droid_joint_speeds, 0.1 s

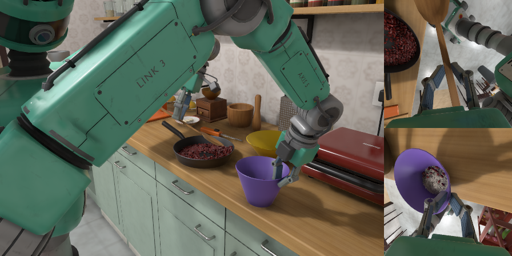R joints 132 -12 13 83 25 -50 -12, 550 -49 95, -8 34 -94, 21 -92 -34, 7. L joints 121 43 69 110 -46 -93 22, 374 225 200, -40 -5 -91, -56 -77 29, 16. Torso joints 293. Base. Camera 140 -589 469, 30 89 -34, 94 -33 -2

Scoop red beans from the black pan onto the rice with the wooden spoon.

[0.00, 0.00, 0.00, 0.00, 0.00, 0.00, 0.00, 1.00, 0.09, 0.34, -0.11, 0.32, -0.18, -0.06, 0.67, 1.00, -0.001, 0.000, 0.000, 0.00]
